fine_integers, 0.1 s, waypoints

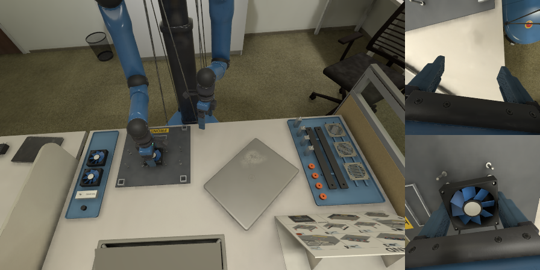R 513 -130 792, 0 0 -100, 100 0 0, 79. L 372 126 863, 15 -5 -99, -91 38 -16, 94. Base. Camera 963 132 1598, -56 -3 -83, 4 100 -6
51338,-13004,79200,-22173,-22166,9,7892,37234,12565,86331,-16805,25262,-1948,9400,0,0,0

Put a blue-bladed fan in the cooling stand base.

51340,-13016,78229,-22176,-22171,-11,6920,37230,12544,86427,-16602,25310,-1867,9400,42,-18,2
